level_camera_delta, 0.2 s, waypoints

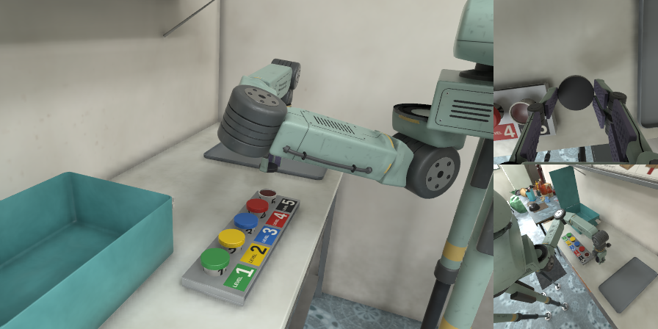R 81 371 935, -8 100 5, 50 0 87, 52. Base. Camera 459, 2 38 93, 100 -5 0

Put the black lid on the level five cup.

R497501446499500499498 B500500500
